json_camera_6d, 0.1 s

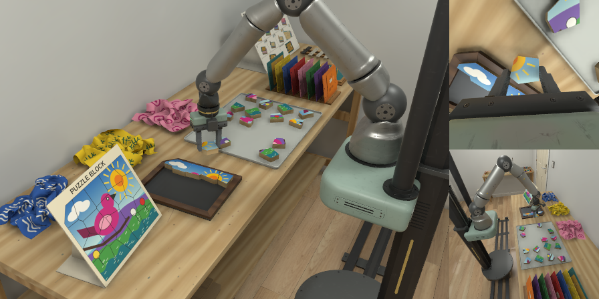R -52 -14 1494, -1 85 53, 94 -17 29, 53. Base. Camera 1651, 1 -85 -53
{"arm": {"position": [-0.052, -0.014, 1.494], "rotation": [-0.335, -0.507, 0.794, 0.942, -0.170, 0.289], "gripper": 0.053}, "base": [0.000, 0.000, 0.000]}

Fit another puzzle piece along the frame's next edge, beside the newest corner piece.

{"arm": {"position": [-0.045, 0.018, 1.444], "rotation": [-0.054, -0.534, 0.844, 0.998, -0.019, 0.052], "gripper": 0.049}, "base": [0.000, 0.000, 0.000]}
